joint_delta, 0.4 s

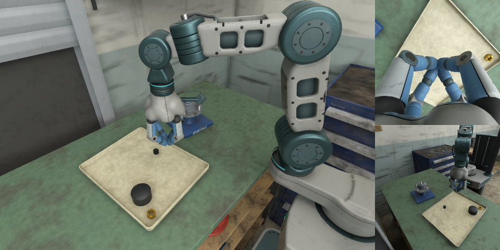R joints -5 -29 7 98 0 75 -55, 521 210 127, 0 0 -100, 2 100 0, 3, tips 0 -12 154, 9 0 154, 0 11 154, -10 0 153. Torso joints 521. Base. Camera 156 502 525, 56 -58 -60, -73 -68 -2

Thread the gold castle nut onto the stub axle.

R426449527515495461500504t500495502i504500502m500504501r496500502 B500500500
